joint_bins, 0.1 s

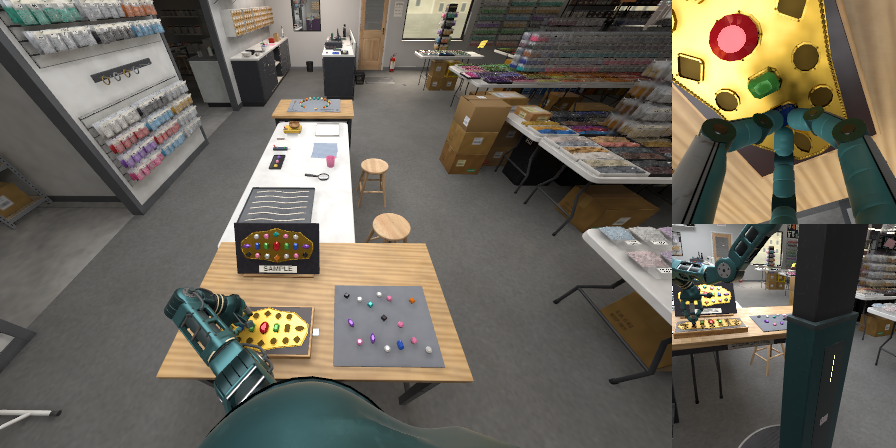R joints -32 32 63 -39 -107 -77, 493 183 56, 0 0 -100, -19 98 0, 6, tips 0 -10 152, 11 6 153, -10 6 153. Torso joints 792. Base. Head -19 45. Camera 105 -27 833, 67 -23 -71, -33 -94 0

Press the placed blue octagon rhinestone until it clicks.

128 129 124 129 131 130 0 128 129 128 128 128 128 125 130 127 128 128 128 128 128 128
